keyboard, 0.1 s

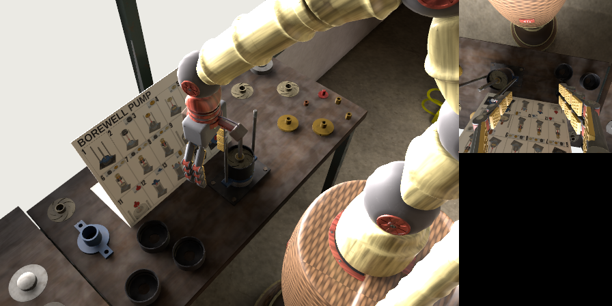R -51 780 545, 1 100 2, -50 2 -86, 97. Base. Camera 1060, 0 81 59, 100 1 0

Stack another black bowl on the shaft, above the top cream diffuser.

> a6 f15 s10 q1 z5
